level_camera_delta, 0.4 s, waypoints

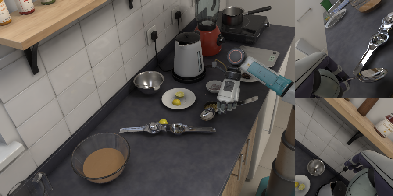R 166 366 1100, 0 100 0, -85 0 53, 93, tips 15 -10 122, 21 103 119, 4 105 123, -13 105 119, -28 102 98. L 219 805 889, 0 100 1, 46 -1 89, 0, tips 18 -50 120, 23 -58 122, 7 -48 121, -8 -29 64, -17 -31 56. Camera 894, -7 62 78, 99 11 0

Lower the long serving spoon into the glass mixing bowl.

R500500500 L499489500500499499500t500485491i499510497m498507496r500500499l501500501
